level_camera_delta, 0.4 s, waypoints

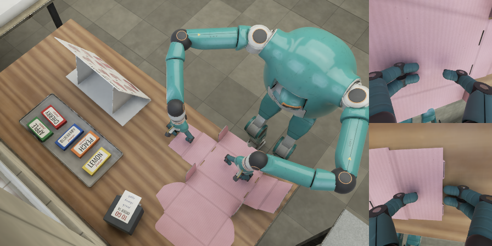R -23 1476 676, 10 99 -9, -77 13 62, 45, tips 0 -31 129, 12 31 130, -12 31 130. L 204 1469 518, -27 94 20, -73 -33 60, 41, tips 0 31 129, 12 -28 129, -12 -28 129. Base. Camera 1479, -1 89 45, 100 1 0

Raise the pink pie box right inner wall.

R508502492498499496501t500500500i500500502m500499501 L500515500503500502507t500500500i500493504m500492506 B501500500
